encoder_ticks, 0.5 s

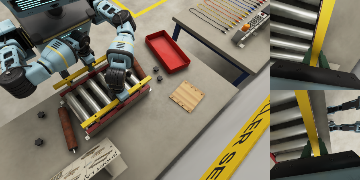R joints 134 14 -88 120 104 -88 16, 335 -2 962, 0 -1 -100, -100 -1 0, 23. L joints 137 -1 -108 53 -67 86 141, 613 1 967, 2 1 -100, 100 0 2, 23. Torso joints 366. Base. Camera 922 -191 1716, -35 34 -87, 65 76 3
3569,2208,1043,3415,3235,1047,2225,23,3604,2040,821,2655,1286,3024,3650,23,366,0,0,2048

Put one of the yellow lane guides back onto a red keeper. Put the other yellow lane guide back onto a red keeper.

3570,2208,1043,3415,3233,1046,2225,13,3596,2032,820,2635,1288,3030,3639,13,366,0,0,2048
